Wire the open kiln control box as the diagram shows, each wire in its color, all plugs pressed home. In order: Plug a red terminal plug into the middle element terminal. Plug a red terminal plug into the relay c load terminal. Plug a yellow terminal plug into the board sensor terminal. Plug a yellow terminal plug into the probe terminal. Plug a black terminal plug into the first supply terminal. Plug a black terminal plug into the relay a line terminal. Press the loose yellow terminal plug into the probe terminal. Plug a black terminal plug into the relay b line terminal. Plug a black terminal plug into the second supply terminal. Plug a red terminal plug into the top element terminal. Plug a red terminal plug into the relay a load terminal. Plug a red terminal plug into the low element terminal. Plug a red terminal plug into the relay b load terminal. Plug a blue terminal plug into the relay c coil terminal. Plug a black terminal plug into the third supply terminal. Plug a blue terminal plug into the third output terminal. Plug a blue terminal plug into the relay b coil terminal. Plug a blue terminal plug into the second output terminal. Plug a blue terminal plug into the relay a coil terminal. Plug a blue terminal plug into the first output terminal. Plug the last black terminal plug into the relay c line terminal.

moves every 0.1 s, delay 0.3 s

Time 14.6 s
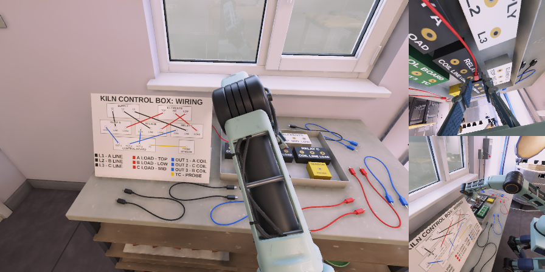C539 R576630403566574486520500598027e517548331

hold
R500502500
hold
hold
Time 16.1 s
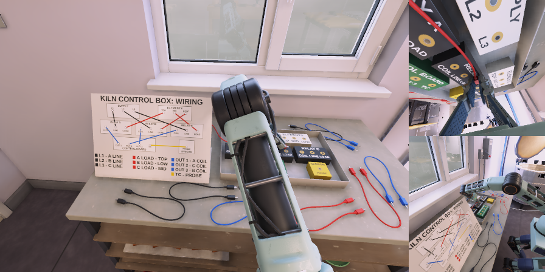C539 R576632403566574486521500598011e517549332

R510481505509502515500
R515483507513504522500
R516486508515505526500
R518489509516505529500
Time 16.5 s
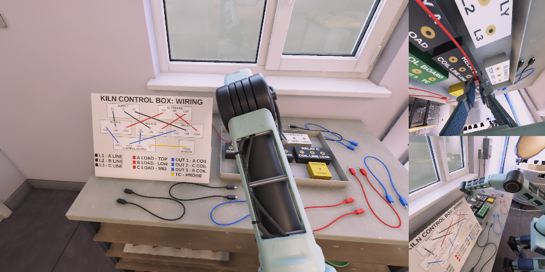C539 R578625405560579489522497598011e523542329

R518493509515505530500
R518496509515506530500
R517499509514506531500
R516500508513506531500
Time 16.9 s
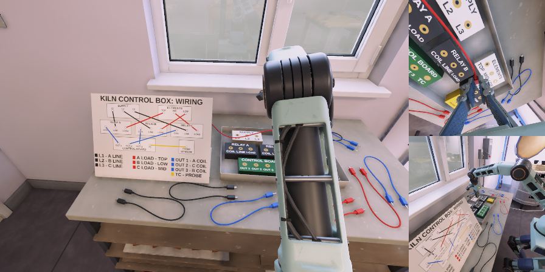C539 R585620408525597505532487594011e544533322

R517504509512506531500
R517507509512505532500
R516510508511505532500
R513511506509504528500
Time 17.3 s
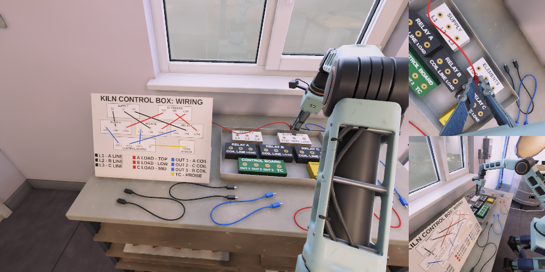C539 R592619412483596523546487588011e567536319

R509512505507503522500
R506512504505503516500
R504511502503502510500
R502507500502501505500
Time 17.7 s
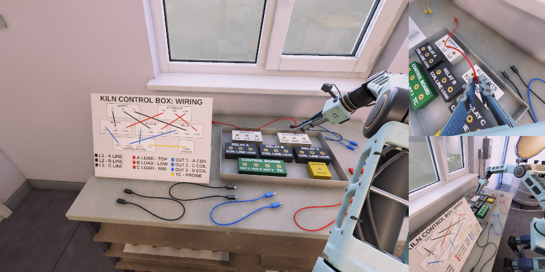C539 R598623415448576538555497583011e587552318

hold
R500500500500500500500
hold
hold
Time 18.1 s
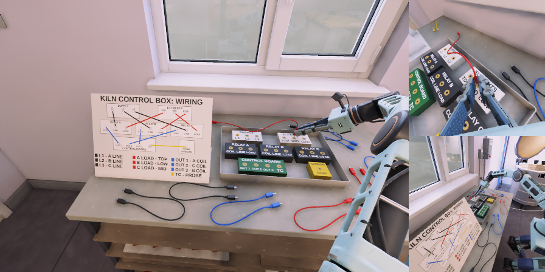C539 R600626415439567542557501582011e592558317

hold
R501500499
R502501498501500500500
R501503498
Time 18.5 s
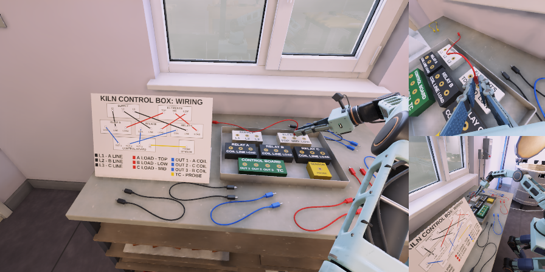C539 R600626415439567542557501582011e591558317

R500504500e497501503
R500504501e497502503
R500504500
R501504499
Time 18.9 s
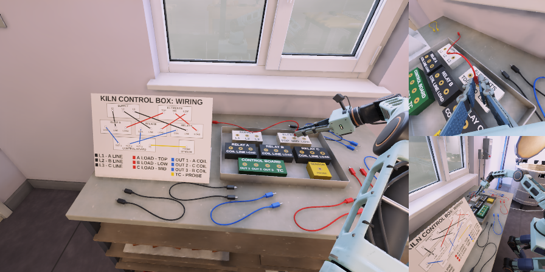C539 R600627415439567543557500582011e591558317

R500505500
hold
hold
hold
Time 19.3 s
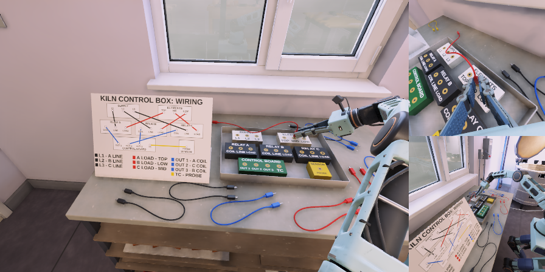C539 R600629415439567543557500582011e591558318

R500506500
R500510500
R500513500
R500514500
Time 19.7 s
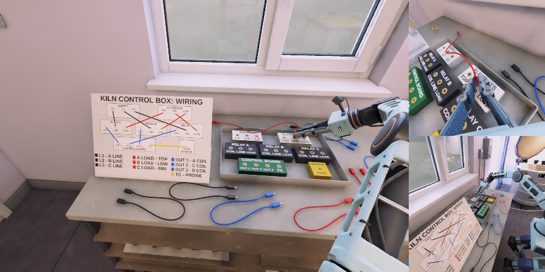C539 R600629415439567543557500582011e592559318

R500514500
R500509500
R499506500
R499502500
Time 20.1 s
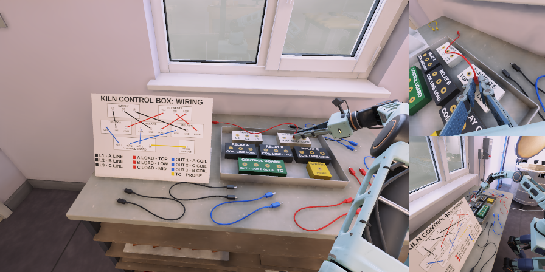C539 R600631415438566544557499582011e592560318

R500500500
R500499500
hold
hold
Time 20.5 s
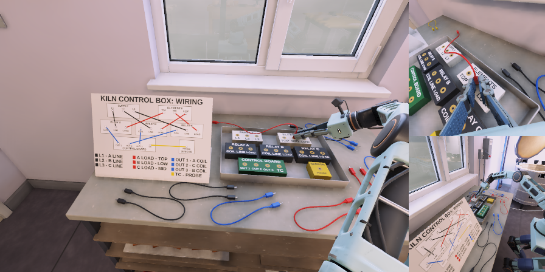C539 R600631415439566543557499582011e592559318

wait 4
R500499499500500500517
hold
hold
R500501500
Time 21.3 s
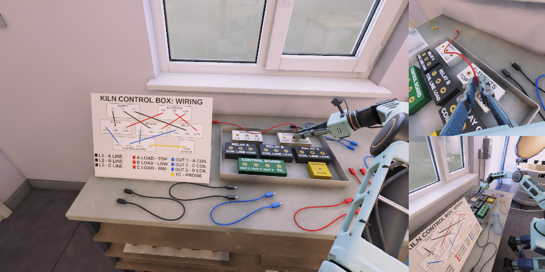C539 R600631415439567543557500582011e592559318

hold
hold
hold
hold
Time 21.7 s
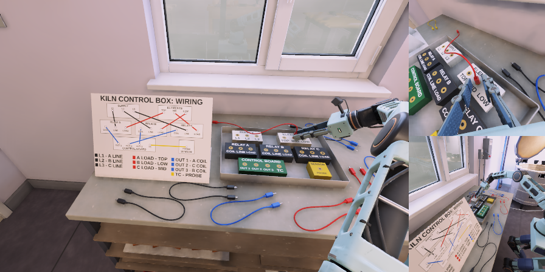C539 R600630415439567543557500582028e592559318

R502498499
R505495497
R509491494
R513486491
R517480488
R521476485
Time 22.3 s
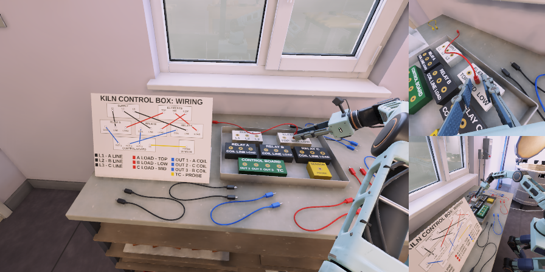C539 R601629414439567543557500582028e592559317

R517470487498501501500
R505462493496504502500
R492459499491509506500
R482462504485515510500
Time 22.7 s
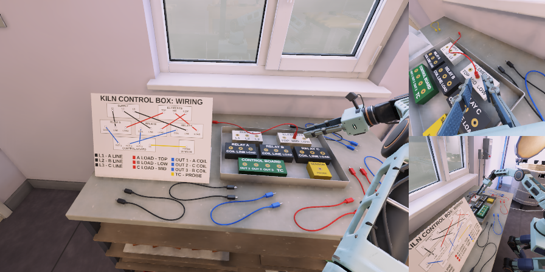C539 R609620408439567543558500582028e595556313

R476471509482519513500
R471477512481521514500
R470482514480522514500
R469486515480521514500
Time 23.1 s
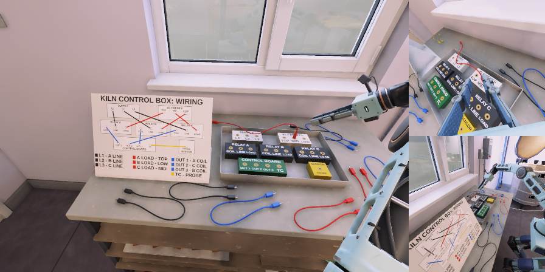C539 R607605408439567542567516572028e591550313

R468490515480521514500
R469493515480521513500
R467494516480522513500
R467497516480521513500
